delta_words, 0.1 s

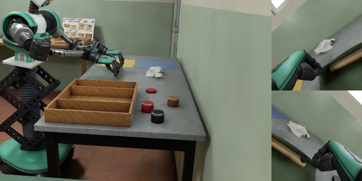R -107 439 1665, 50 87 2, 87 -50 -6, 0, tips 15 40 125, 21 51 126, 5 49 125, -12 46 121, -28 49 109. L -91 440 1880, 48 87 -9, -87 49 6, 0, tips 15 -40 125, 22 -52 126, 5 -50 125, -12 -47 122, -28 -49 110. Base. Camera 1325, 1 32 95, 100 -3 0

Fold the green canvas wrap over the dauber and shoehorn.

R left 5 down 4 away 1 tipright 2 open 1t504534482i499480491m500492495r500500500l500500500 L left 5 down 3 tipright 2 open 1t504465483i496521490m500509496r500500500 B500500500
